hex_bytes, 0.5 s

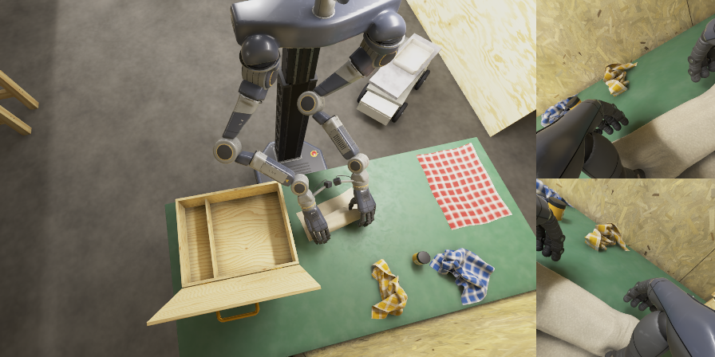R 215 1180 268, 21 96 -17, 36 -24 -90, 76, tips 15 1 124, 21 92 125, 4 92 125, -13 93 121, -27 94 107. L 365 1180 325, -4 96 -27, -36 24 90, 68, tips 15 -5 124, 21 -88 125, 4 -88 125, -13 -88 122, -27 -90 109. Base. Camera 2060, 0 92 39, 100 0 0

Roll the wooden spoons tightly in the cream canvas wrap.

7FD7FD871A678168043388008008008008008008008008008008008008008008007F582184F64D7FD7894B9800800800800800800800800800800800800800800800800800800
